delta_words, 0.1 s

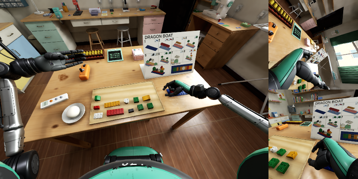R 199 451 330, -68 74 -1, -17 -15 97, 14, tips 15 27 124, 15 67 125, 6 43 74, -10 40 66, -22 39 59. L -254 212 348, 99 -13 3, -2 -37 -93, 96, tips 15 12 123, 21 -106 124, 4 -106 125, -13 -107 122, -28 -104 102. Base. Head -2 44. Camera 512, 0 79 61, 100 0 0

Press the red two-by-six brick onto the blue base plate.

R left 50 near 20 tipnear 2 close 2t500502500i500498500m500501499r500500500l500500500 L right 0 B500500500
